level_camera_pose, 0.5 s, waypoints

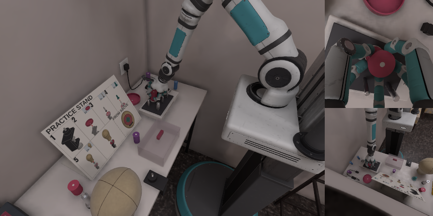R -33 674 806, -34 91 26, 80 13 59, 37, tips 0 -25 146, 27 -9 146, 16 22 146, -16 23 147, -26 -8 146. Base. Camera 772, 2 70 71, 100 -3 0
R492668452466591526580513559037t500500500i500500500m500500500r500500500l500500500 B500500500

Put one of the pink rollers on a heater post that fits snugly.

R492669452466591526580513559039t500499500i501500500m500501500r500501500l499500500
